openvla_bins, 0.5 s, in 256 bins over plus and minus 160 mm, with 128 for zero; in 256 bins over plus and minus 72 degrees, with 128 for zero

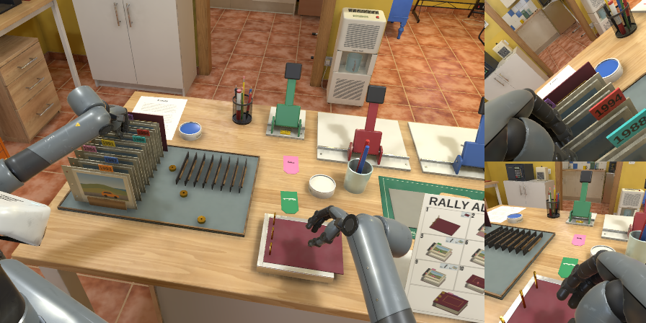R 177 181 922, -60 55 59, 15 -64 76, 33, tips 17 22 123, 26 71 125, 6 72 124, -13 40 67. L -385 -86 1178, -3 71 70, -16 69 -71, 0, tips 16 -41 123, 24 -56 124, 6 -56 124, -13 -40 62. Base. Camera 870, 3 -76 -65

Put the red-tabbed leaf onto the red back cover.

109 91 133 137 117 149 47 128 131 128 128 125 128 128 124 128 128 128 127 139 94 96 128 128 128 0 128 128 128 128 128 128 128 128 128 128 127 125 128 128 128
